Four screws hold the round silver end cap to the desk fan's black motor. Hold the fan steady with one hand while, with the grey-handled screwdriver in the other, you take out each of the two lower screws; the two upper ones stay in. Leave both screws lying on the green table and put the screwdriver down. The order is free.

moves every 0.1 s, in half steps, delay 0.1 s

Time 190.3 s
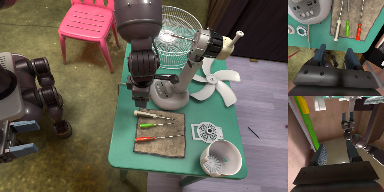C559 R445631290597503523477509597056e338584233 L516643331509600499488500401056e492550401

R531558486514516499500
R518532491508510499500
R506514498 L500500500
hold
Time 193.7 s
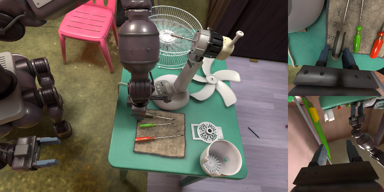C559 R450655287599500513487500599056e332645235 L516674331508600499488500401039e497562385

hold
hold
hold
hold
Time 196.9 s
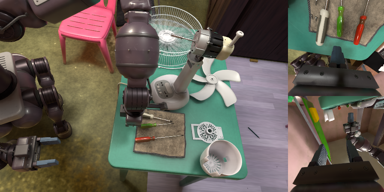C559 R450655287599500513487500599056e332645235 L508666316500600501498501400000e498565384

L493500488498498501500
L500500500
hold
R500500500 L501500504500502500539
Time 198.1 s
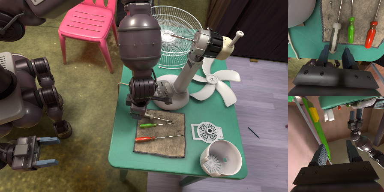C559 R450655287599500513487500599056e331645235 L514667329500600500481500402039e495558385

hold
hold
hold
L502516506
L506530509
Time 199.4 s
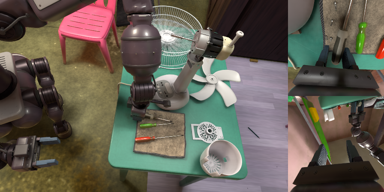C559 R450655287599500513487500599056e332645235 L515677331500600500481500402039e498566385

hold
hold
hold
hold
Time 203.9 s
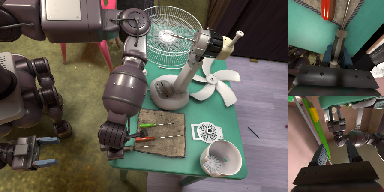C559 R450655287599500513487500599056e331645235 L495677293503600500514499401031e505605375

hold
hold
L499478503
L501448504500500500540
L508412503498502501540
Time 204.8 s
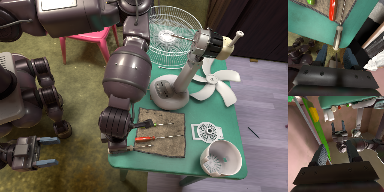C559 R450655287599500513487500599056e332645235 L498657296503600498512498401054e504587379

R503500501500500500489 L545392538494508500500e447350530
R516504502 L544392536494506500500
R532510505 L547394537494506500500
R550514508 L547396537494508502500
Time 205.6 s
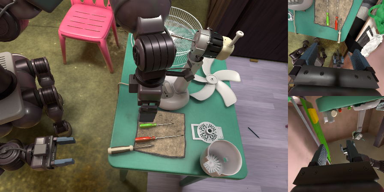C559 R464658289599500513487500599052e342648242 L516612311501599489502489401094e483542393

R573518510 L551414559494508500500
R568518509 L557428572494508500500
R559516509 L560440581492510501500
R545512506 L561454590492510501500
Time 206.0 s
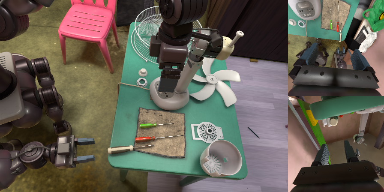C559 R479662291599500513487500599045e353652252 L527594324500599483496483401094e477539401

R532510505 L562466596494508500500
R516506502 L561474599494508500500
R506502500502500499500 L561480599494508500500
R502500499 L560492592494508500500e510536526
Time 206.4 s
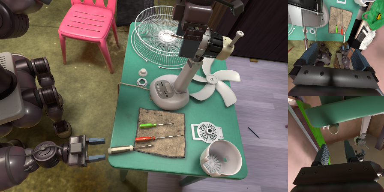C559 R486664292599500513487500599045e358654259 L540586343498597477490477403094e473540407

L557504583e517540521
L545514560
L530516538
L516512517
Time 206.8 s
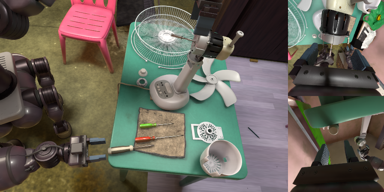C559 R486664292599500513487499599045e358654260 L551586360496596474486474405094e476547411

L509508507
hold
L500500500
hold
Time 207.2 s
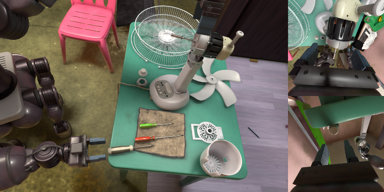C559 R486664292599500513487499599045e358654260 L553587363497597475486474404094e477548411

hold
Re506488489 L500500500500502500500
Re510476481
Re513468478
Re515466479
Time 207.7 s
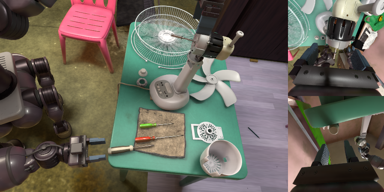C559 R486664292599500513487499599045e359652258 L553587363496597475486474404094e477548411

R503500501500500500494e516464481 L502500499
R512508502e517482500 L517500495
R525518503500498500500e519506525 L538502492
R533528508e524514540 L557508486
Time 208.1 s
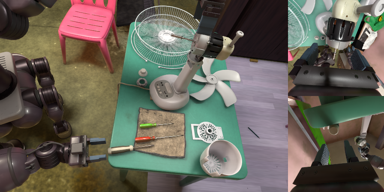C559 R487664292599500513487500599045e362646255 L555587362497597475485474404094e478548410

R537532507500498500500 L568512482
R533526506498498501500 L553528481
R528522506 L529546482
R526516505 L510550483499502498500
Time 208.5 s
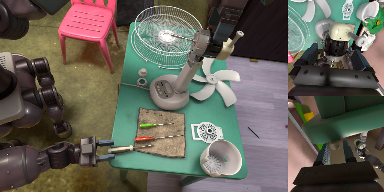C559 R494670293599500515485500599039e367649264 L567590359496597475486474404094e488555401

R523514504 L503548486
R513510501 L498542490
R504504500 L497532493
L498516494
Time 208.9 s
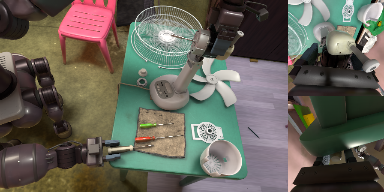C559 R499673294599500515485500599039e373646268 L568600356496597474484474405094e489557400

R500500500500500500461 L499506498500500500460
L500502500500500500460
R500500500 L500500500500500500460
hold
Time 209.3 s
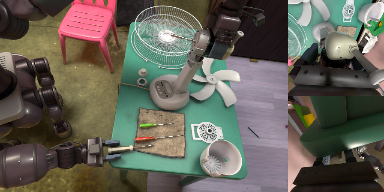C559 R499673294599500515485500599039e373646268 L568602356497597474485474405094e489557400

L500500500500500500460
L500500500500500500460
L501500502500500500490
L501500502500500500490
L501500502500500500490
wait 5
R500492500 L498494501
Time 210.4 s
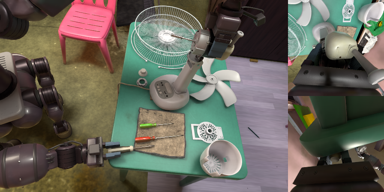C559 R499673294599500515485500599025e373646268 L568602355497597474485474405075e489557400

R500484500 L498488501
R500472500 L496478501
R500466500 L494468502
R498464501 L493456503
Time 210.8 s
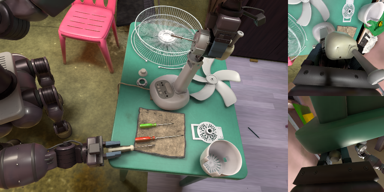C559 R499670294599501515485500599025e372646267 L568602355497597475484474405075e489557400

R494468502 L491452504
R494476502502500499500 L493446505
R496484501 L494454502
R498490501 L494464502
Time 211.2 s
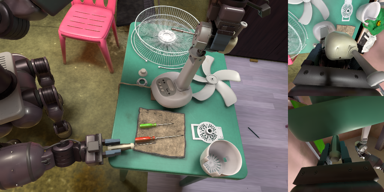C559 R499664294599500515485500599025e371646266 L567594356497597475484474405075e488555401

L494476500
L496480501
hold
L498484501
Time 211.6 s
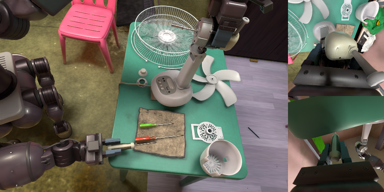C559 R499663294599500515485500599025e371645265 L566592356497597474484474405075e487555401

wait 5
R496498500
hold
hold
hold
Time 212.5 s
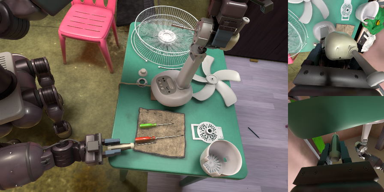C559 R499663294599500515485500599025e371645265 L566592356497597475484474405075e488555401

R480490508512498502500 L486484497500496500500
R458484514527498504500 L471484492500494500500
R440478517550500508500 L455482485498492501500
R433476520570500513500 L448482482497490503500
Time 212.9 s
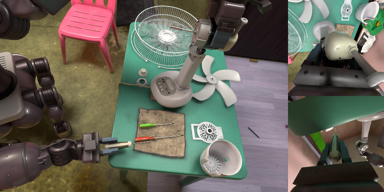C559 R495662295599501516484490598025e368646261 L564593355499597475486475404075e486553403

R430474524586498517500 L442484478497486503500
R426474525595498518500 L432484475499486503500
R422472525600500518500 L426480476501486504500
R422472525601502520500 L426482476500486504500
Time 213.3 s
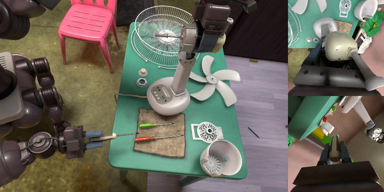C559 R481657300598503517489437576025e358649253 L553592350502596474495474404075e478547409

R424472526601502520500 L429484474500486504500e475492525
R426472525601502520500 L431484472500486504500e481502527
R428474524601504520500 L432484469500488504500e488510524
R429474522599504521500 L432484465497488503500e490510519
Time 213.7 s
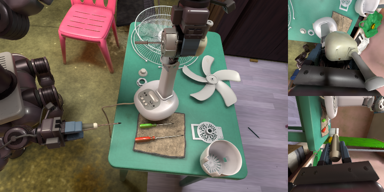C559 R465652305598505519503401515025e345658252 L538592344505597475505475403075e472544414

R433478522599504521500 L434486459497488503500e498518516
R437478521599504521500 L436486459499490503500e504514509
R442478521599506521500 L439486455499490503500
R447478519597506522500 L442486452497490503500
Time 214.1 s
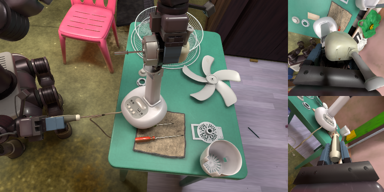C559 R451647309598507520518418446025e333671261 L525592336507597476513475404075e471547417

R455484516599506521500 L443488449497492503500e520512490
R462486513599508521500 L448490450499494503500e526522490
R468488513597508522500 L455490458497494503500
R471490509594508521500 L460490464497494503500
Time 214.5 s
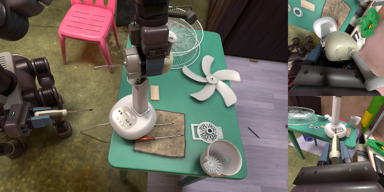C559 R442644312597508522523477405025e325682279 L514592326509597477520475405075e474548415

R479490506582506517500 L469498476497496503500
R490494506563504514500 L482512488
R497498503535502508500 L494516496
R498500501514502503500 L496508500
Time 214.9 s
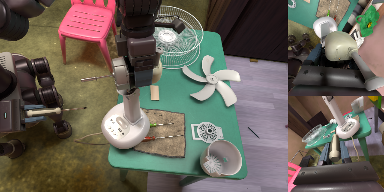C559 R438642313597508523518537409025e322688299 L509595320510596475523473406075e476548413

L495498504
R499498503
L497488503
R496498500
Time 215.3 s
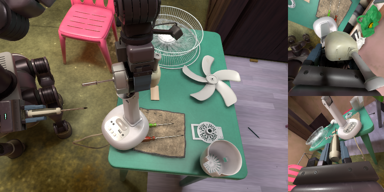C559 R438642313597509522516543411025e322688302 L509598320510597476523474406075e476548413

L496486500497498503500
L496486501498498505500
L496486501498500505500
hold
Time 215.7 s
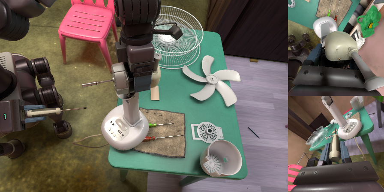C559 R438642313597509522517543411025e322688302 L509598319509597476524474406075e476548412

hold
hold
hold
L494484502
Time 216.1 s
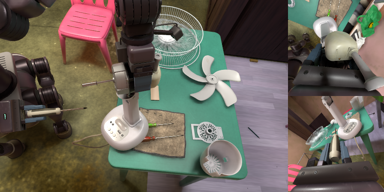C559 R438642313597509522517543411025e322688302 L509598319509597476523474406075e476548412

L493484503
L493484503497500503500
hold
hold
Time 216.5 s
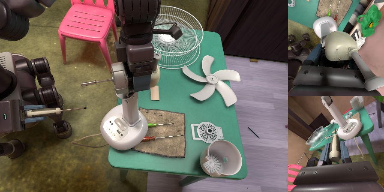C559 R438642313597508522517543411025e322688302 L508598320509597476523474406075e476548413

L496480501
L494474500
L492470501498500505500
L491474499498500507500
